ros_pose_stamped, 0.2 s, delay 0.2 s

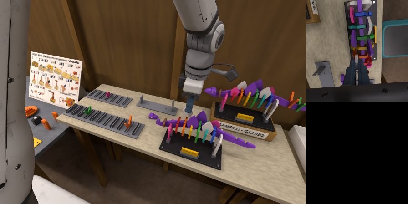R 498 -155 162, -1 1 -100, -100 0 1, 4. Base. Camera 109 -178 471, 74 29 -61, 37 -93 1
pose: {position: {x: 0.4976, y: -0.1547, z: 0.1622}, orientation: {x: -0.708, y: 0.706, z: 0.006, w: 0.003}}
gripper: {position: 0.0037}
base: {forward: 0.0000, left: 0.0000, turn_left: 0.000}

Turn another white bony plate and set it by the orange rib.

pose: {position: {x: 0.4979, y: -0.1547, z: 0.1520}, orientation: {x: -0.708, y: 0.706, z: 0.006, w: 0.003}}
gripper: {position: 0.0000}
base: {forward: 0.0001, left: 0.0000, turn_left: 0.000}
